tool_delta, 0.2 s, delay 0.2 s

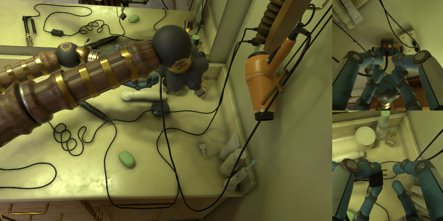R 124 544 498, 30 83 48, 59 24 -77, 40, tips 0 -32 180, 28 0 178, 0 28 178, -36 5 180. L 18 557 523, 98 0 -18, 17 29 94, 31, tips 0 25 179, 26 0 179, 0 -25 179, -25 0 179. Base. Camera 852, 8 82 56, 100 -10 0

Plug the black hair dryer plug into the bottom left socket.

R500500499499500500496t500504498i500500500m500500500r507495497 L505496519494498503501t500500500i500500500m500499500r500500500 B500500500
